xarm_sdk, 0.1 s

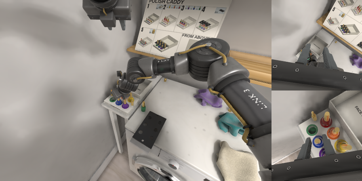R 629 75 82, 45 34 -82, 60 -80 0, 31. L 566 38 469, 78 -8 -63, -11 -99 -1, 35. Base. Head -3 41. Camera 135 -4 556, 75 -4 -66, -5 -100 0
right.set_servo_cartesian([629.4, 74.6, 82.4, 180.0, -34.6, 37.0])
right.set_gripper_position(238)
left.set_servo_cartesian([565.6, 37.6, 468.7, -179.4, -51.2, -6.5])
left.set_gripper_position(270)
base.move(0.0, 0.0, 0.0)
head.move(-3.0, 41.3)

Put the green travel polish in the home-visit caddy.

right.set_servo_cartesian([629.6, 74.6, 97.1, 179.9, -34.6, 37.0])
left.set_servo_cartesian([565.3, 37.6, 468.9, -179.3, -51.2, -6.6])
head.move(-2.9, 41.2)
